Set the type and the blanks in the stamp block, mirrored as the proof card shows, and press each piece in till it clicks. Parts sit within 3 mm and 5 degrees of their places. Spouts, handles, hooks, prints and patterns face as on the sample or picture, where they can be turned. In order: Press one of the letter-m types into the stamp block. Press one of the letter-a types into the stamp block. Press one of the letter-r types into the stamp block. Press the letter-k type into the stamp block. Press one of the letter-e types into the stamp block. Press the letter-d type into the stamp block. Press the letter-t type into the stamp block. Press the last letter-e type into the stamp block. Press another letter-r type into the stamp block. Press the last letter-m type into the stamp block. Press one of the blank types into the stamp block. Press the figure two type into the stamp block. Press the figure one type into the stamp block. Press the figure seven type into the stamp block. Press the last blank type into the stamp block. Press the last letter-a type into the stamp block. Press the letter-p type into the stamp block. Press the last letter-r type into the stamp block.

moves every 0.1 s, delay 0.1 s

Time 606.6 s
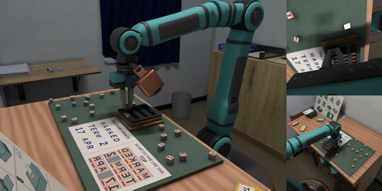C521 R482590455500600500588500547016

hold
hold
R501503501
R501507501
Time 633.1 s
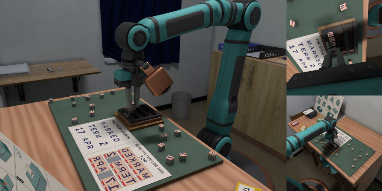C521 R488585444499600500589501546016

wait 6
R500500501
hold
hold
R501504501
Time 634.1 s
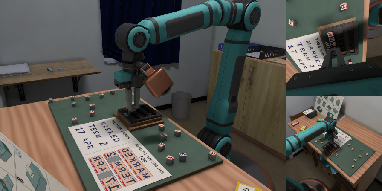C521 R488586444500600500588500547016

R501508501
R501511501
R501511500
R501512500
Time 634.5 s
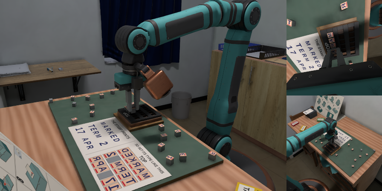C521 R488588444500600500588501547016

R501513500
R501514501
R501513501
R500513501
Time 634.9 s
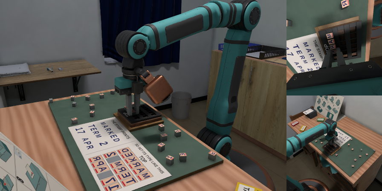C521 R488591444499600500588501547016

R500512501
R500506501
R500500501
R500499501
hold
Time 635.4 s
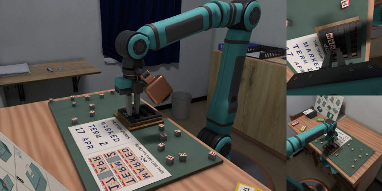C521 R488591444500600500588500547016

R501498501500500500500
hold
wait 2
R501499501500500500510
R500499500500500500506
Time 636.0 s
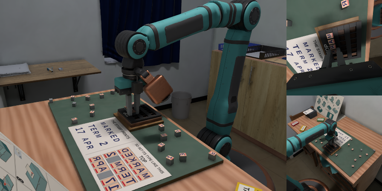C521 R488591444500600500588500547020

R500499500
R500494500
R502488500
R505484495500501500500
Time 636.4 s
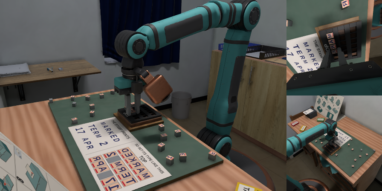C521 R487590444500600500588500547022

R510484487500503500500
R518487472500506500500
R527491458500509500500
R535495445500512500500
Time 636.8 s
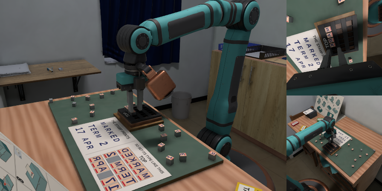C521 R492586437500600500591500542022

R540497437500513500500
R543498433499514500500
R544498432499514500500
R545499431499514500500
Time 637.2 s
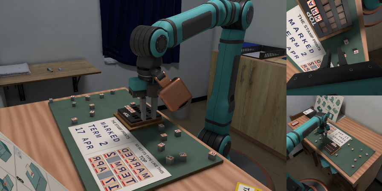C521 R502585420500600501595500530022

R544499431499514500500
R543500434499514500500
R539502439499513500500
R532504452499511499500
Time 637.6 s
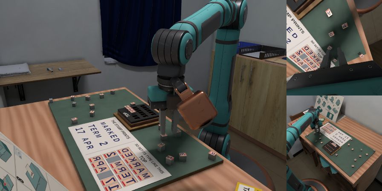C521 R517585397499600501599501514022

R523508465499508499500
R513511480
R507513491
R503510497
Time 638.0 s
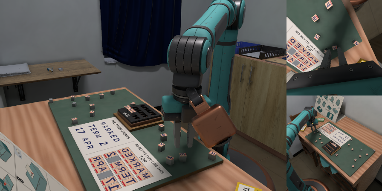C521 R522588388500600500600500507022

R501505500
hold
R500500501
hold
hold
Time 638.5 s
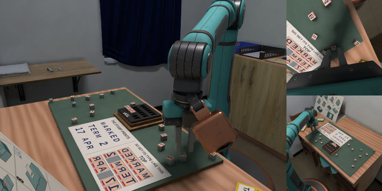C521 R522590387500600500600500507022

R500506501500500500504
R500512501500499500500
R500517501
R500516501
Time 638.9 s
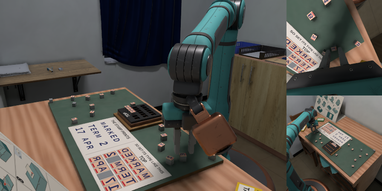C521 R522593387500600500600500508026

hold
R500505501
hold
hold
